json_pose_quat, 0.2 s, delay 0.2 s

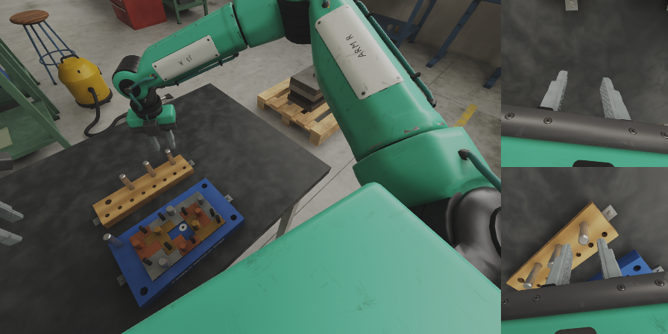R 619 -37 115, 0 1 -100, -34 -94 -1, 34. L 505 297 153, 1 0 -100, -100 0 -1, 45. Base. Camera 121 -36 571, 52 -31 -79, -50 -86 0
{"right": {"position": [0.619, -0.037, 0.115], "rotation": [0.004, -0.985, 0.172, 0.001], "gripper": 0.034}, "left": {"position": [0.505, 0.297, 0.153], "rotation": [0.001, -0.708, 0.706, -0.003], "gripper": 0.045}, "base": [0.000, 0.000, 0.000]}

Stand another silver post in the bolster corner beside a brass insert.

{"right": {"position": [0.621, -0.036, 0.108], "rotation": [0.006, -0.985, 0.172, -0.002]}, "left": {"position": [0.533, 0.346, 0.150], "rotation": [0.004, -0.708, 0.706, -0.003]}}
